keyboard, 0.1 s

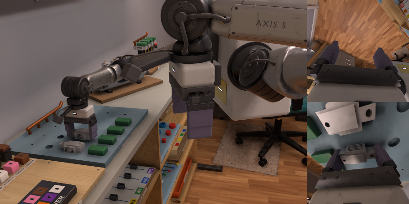R -282 529 1063, 0 100 -1, -95 0 33, 82. L 52 237 518, 0 100 0, -16 0 99, 94. Base. Camera 1476, -2 37 93, 100 5 0

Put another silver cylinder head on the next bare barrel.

R> d1 r7 w4 e3 x10
